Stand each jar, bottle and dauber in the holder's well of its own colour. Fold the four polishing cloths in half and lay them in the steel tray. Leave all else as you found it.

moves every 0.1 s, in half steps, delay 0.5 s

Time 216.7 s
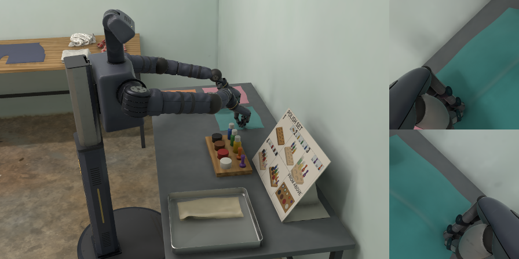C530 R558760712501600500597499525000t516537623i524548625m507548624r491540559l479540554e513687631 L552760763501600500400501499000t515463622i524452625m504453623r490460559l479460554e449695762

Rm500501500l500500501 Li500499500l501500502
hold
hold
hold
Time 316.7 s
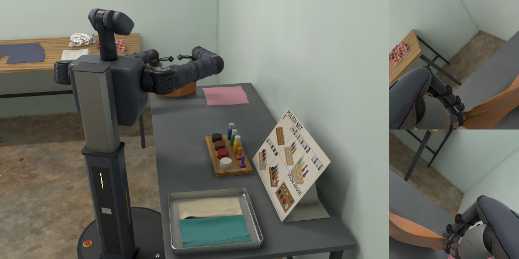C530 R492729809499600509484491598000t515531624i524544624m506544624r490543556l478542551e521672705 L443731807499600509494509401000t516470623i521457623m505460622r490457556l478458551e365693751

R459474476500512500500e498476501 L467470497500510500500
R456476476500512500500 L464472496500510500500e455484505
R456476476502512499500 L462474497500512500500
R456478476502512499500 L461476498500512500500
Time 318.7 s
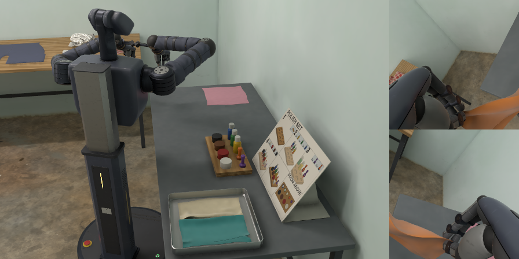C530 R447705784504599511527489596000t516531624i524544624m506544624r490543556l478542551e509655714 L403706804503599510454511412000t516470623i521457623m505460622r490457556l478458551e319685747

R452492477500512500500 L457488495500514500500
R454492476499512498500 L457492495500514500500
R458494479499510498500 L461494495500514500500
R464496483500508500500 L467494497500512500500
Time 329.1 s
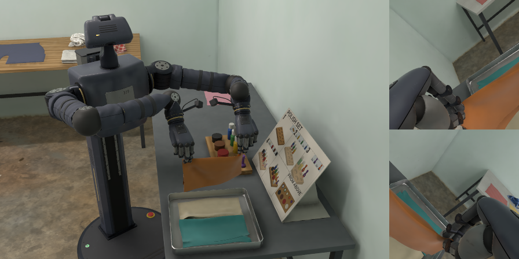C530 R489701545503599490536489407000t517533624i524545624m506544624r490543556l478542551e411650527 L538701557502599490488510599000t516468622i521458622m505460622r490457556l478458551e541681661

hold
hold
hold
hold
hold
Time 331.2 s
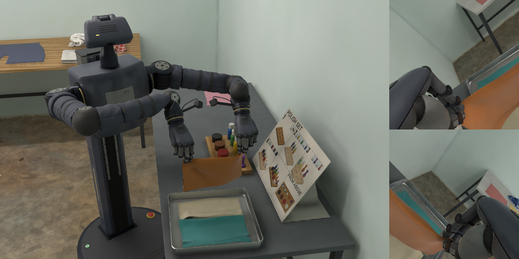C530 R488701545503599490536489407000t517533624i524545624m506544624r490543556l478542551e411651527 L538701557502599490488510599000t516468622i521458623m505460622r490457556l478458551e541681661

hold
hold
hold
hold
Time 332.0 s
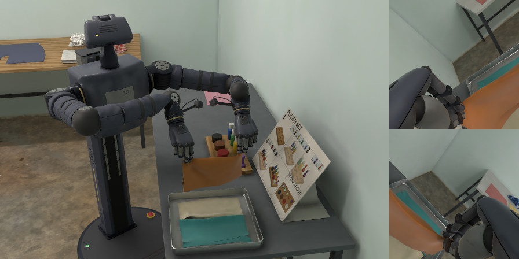C530 R488701545503599490536489407000t517533624i524545624m506544624r490543556l478542551e411651527 L538701557502599490488510599000t516468622i521458623m505460622r490457556l478458551e541681661

hold
hold
Lt499502503i503495502m501493504r500503510l501503509
Lt499499503
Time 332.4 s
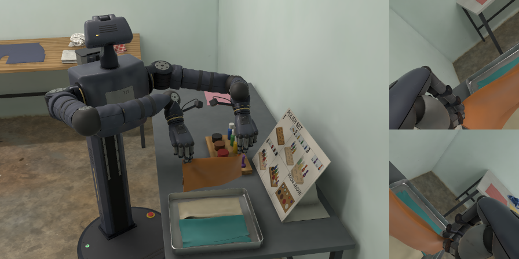C530 R488701545503599490536489407000t517533624i524545624m506544624r490543556l478542551e411651527 L538701557502599490488510599000t516467622i521458622m505460622r490457556l478458551e541681661

Lt499497502i502493502m501490504
Lt500493500
Lt500492500
Lt500493500
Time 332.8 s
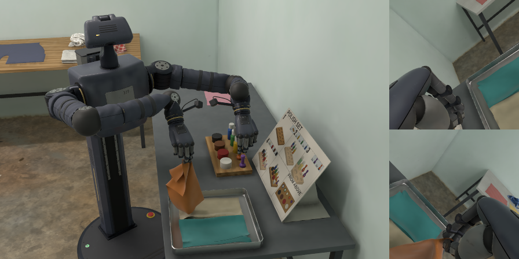C530 R488701545503599490536489407000t517533624i524545624m506544624r490543556l478542551e411651527 L538701557502599490488510599000t516467623i522456623m505460622r490458558l479460553e541681661

Lt500497499i500501500m500501499
Lt501491496i499505498m500504497r500499499l500499498
Lt502485494i498508497m499507496r500500497l500500497
Lt501491497i498504499m500504498r500500497l501500497
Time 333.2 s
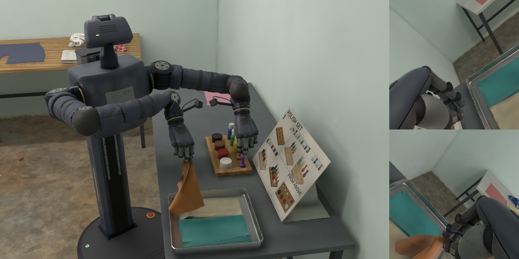C530 R488701545503599490536489407000t517533624i524545624m506544624r490543556l478542551e411651527 L538701557502599490488510599000t515462625i524450625m506450626r490460566l479461560e541681661

Lt500497500i499501500m500501500r500500497l501500497
Lt500498499r500500497
Ll500499498
Lr500499499
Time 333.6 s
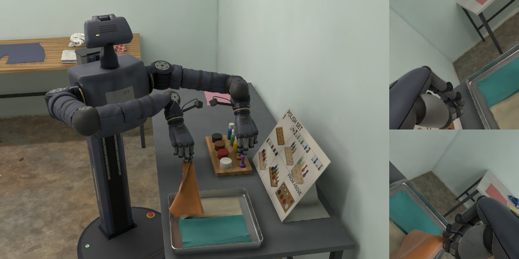C530 R488701545503599490536489407000t517533624i524545624m506544624r490543556l478542551e411651527 L538701557502599490488510599000t515458624i524451625m506451625r490460565l479461558e541681661

hold
hold
hold
hold
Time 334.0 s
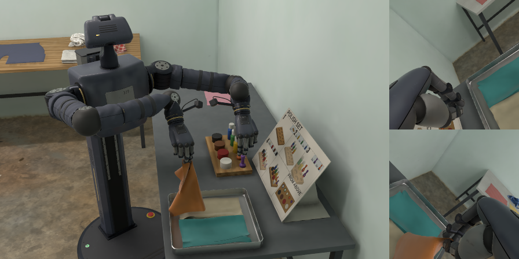C530 R488701545503599490536489407000t517533624i524545624m506544624r490543556l478542551e411651527 L538701557502599490488510599000t515459624i523450625m506450625r490460561l479461555e541681661

hold
hold
hold
hold
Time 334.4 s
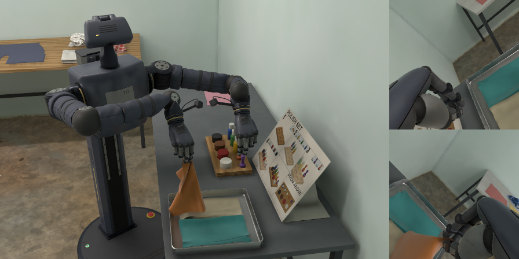C530 R488701545503599490536489407000t517533624i524545624m506544624r490543556l478542551e411651527 L538701557502599490488510599000t515459624i523450625m506450625r490459561l479460555e541681661

hold
hold
hold
hold
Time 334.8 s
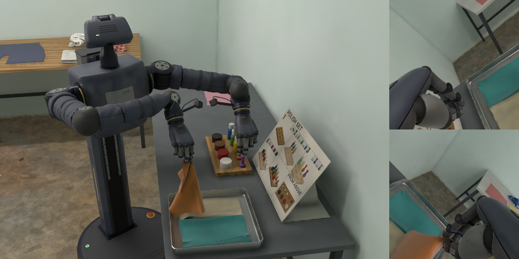C530 R488701545503599490536489407000t517533624i524545624m506544624r490543556l478542551e411651527 L538701557502599490488510599000t515459624i523450625m506450625r490459561l479460555e541681661

hold
hold
hold
hold
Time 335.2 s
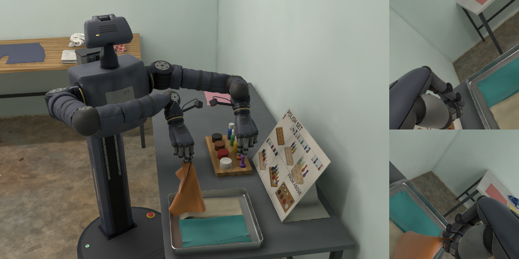C530 R488701545503599490536489407000t517533624i524545624m506544624r490543556l478542551e411651527 L538701557502599490488510599000t515459624i523450625m506450625r490459561l479460555e541681661

hold
hold
hold
hold
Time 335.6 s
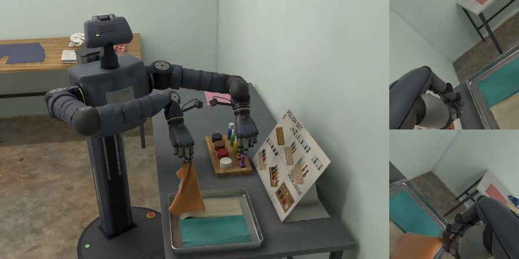C530 R488701545503599490536489407000t517533624i524545624m506544624r490543556l478542551e411651527 L538701557502599490488510599000t515459624i523450625m506450625r490459561l479460555e541681661

hold
hold
hold
hold
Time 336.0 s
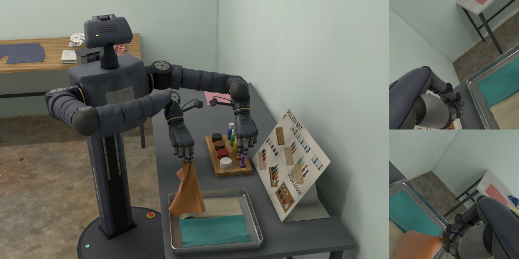C530 R488701545503599490536489407000t517533624i524545624m506544624r490543556l478542551e411651527 L538701557502599490488510599000t515459624i523450625m506450625r490459561l479460555e541681661

hold
hold
hold
hold
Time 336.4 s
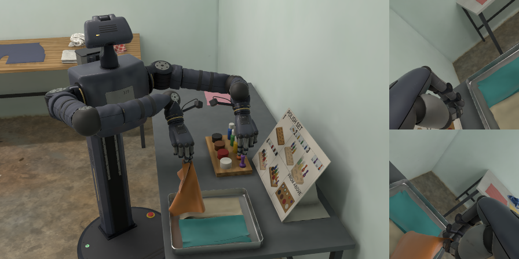C530 R488701545503599490536489407000t517533624i524545624m506544624r490543556l478542551e411651527 L538701557502599490488510599000t515459624i523450625m506450625r490459561l479460555e541681661

hold
hold
hold
hold
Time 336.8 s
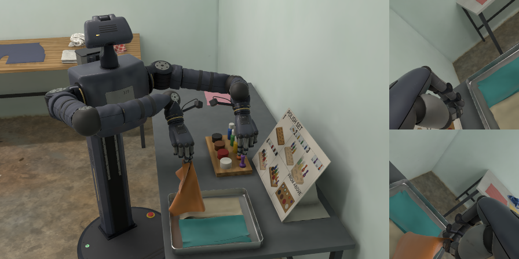C530 R488701545503599490536489407000t517533624i524545624m506544624r490543556l478542551e411651527 L538701557502599490488510599000t515459624i523450625m506450625r490459561l479460555e541681661

hold
hold
hold
hold
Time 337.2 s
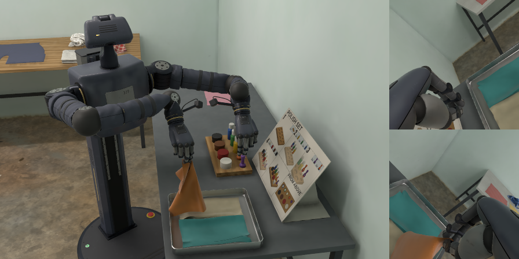C530 R488701545503599490536489407000t517533624i524545624m506544624r490543556l478542551e411651527 L538701557502599490488510599000t515459624i523450625m506450625r490459561l479460555e541681661

hold
hold
R500492500 L500492500t500498500i500499500m500499500l500500501
R500484500 L500482500t500509501i502487502m500489501r500500502l500500502
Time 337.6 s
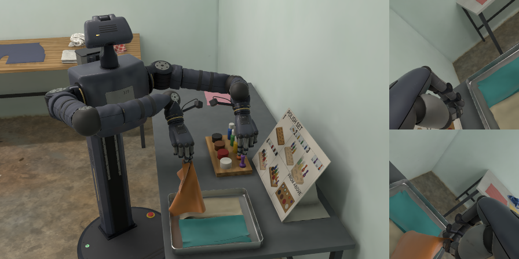C530 R488701545503599490536489407000t517533624i524545624m506544624r490543556l478542551e411651527 L538701557502599490488510599000t515459624i523450625m506450625r490459561l479460555e541681661

R499474502500502500500 L500472500t500521501i501476501m501481501r499499503l500501503
R497466501 L497468501t500525500i500476500m500479499r499499503l500502503
R497460501 L497460501i499482498m500480499r500500502l500501503
R497458501 L497456501i499491499r500500502
R497456501e494460510 L497454501r500501501
R497454501e490448513 L495456502r500501501
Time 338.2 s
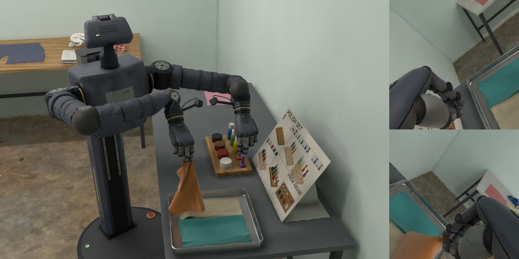C530 R488699545503599490536490407000t517533624i524545624m506544624r490543556l478542551e411649528 L538699557502599490488510599005t515463625i524443627m506444626r490459562l479460556e541680661

R496454505e489456511 L493456506t500501500r500501501
R493454506500498500500e491470507 L492456510500498500500
R491454505500496500500e489474506 L491458511500496500500
R491454505500496500500e484466508 L488460513500496500500
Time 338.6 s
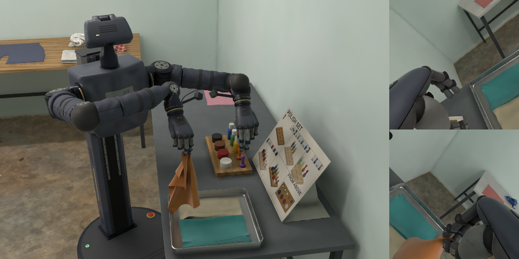C530 R488691545503599490536490407000t517533624i524545624m506544624r490543556l478542551e410644529 L537690557502599490488510599049t515485624i524421625m507421625r490459565l478461559e541677658

R491460505500496500500e482460512 L488464513
R491466507e485468509 L491468511500498500500
R493476506500498500500e490482504 L493478508500498500500
R497484503 L495486507500498500500
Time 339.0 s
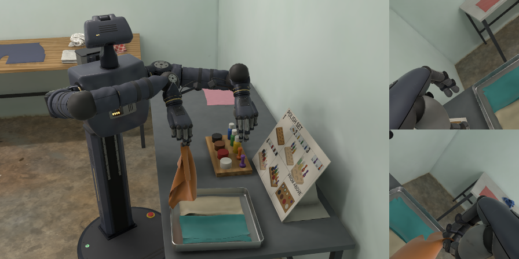C530 R487681546503599490537489408000t517533624i524545624m506544624r490543556l478542551e408636530 L536681559503599490487510599050t515486624i524421626m507420625r490460566l478461559e541673657

R499492502502498501500 L497494503
hold
R500498500
hold
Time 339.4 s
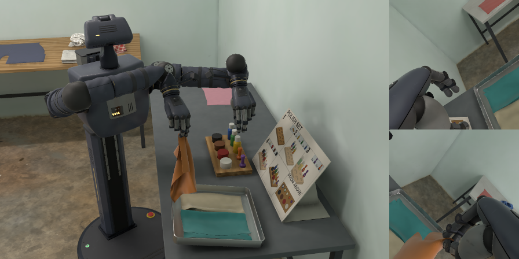C530 R485674547503599490539489408000t517533624i524545624m506544624r490543556l478542551e405630532 L534674561503599490485510598050t515486624i524421626m507420625r490460566l478461559e541670657

hold
hold
hold
hold
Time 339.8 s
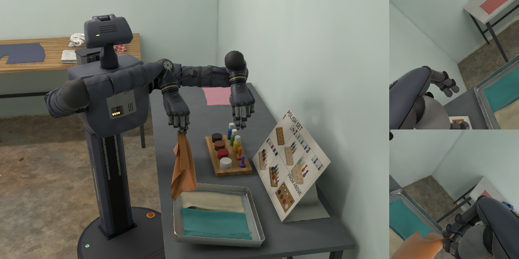C530 R485672547503599490540490409000t517533624i524545624m506544624r490543556l478542551e404629532 L534672562503599490484510598050t515486624i524421626m507420625r490460566l478461559e541670657

hold
hold
hold
hold
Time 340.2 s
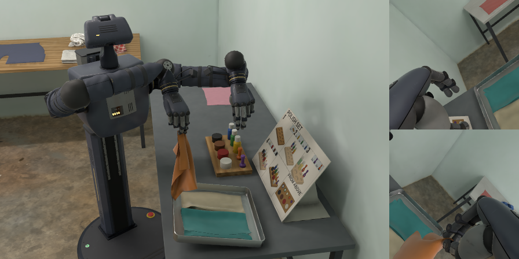C530 R485672547503599490540490409000t517533624i524545624m506544624r490543556l478542551e404629532 L534672562503599490484510598050t515486624i524421626m507420625r490460566l478461560e541670657

hold
hold
hold
hold
